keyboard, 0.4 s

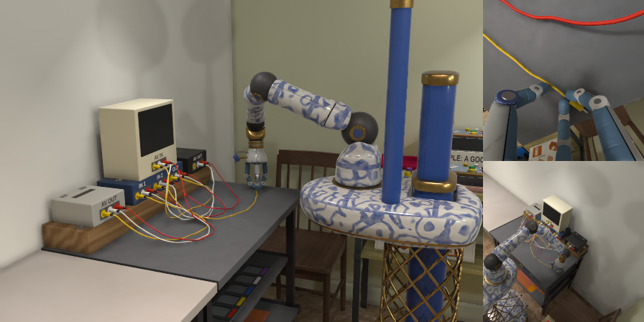R 49 591 1914, 0 99 -17, -2 17 98, 23, tips 0 -34 147, 9 8 147, -10 7 147. Base. Camera 608, 0 25 97, 100 2 0

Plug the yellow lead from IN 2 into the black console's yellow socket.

> x21 index -11 -9 -7 middle 12 -9 -7
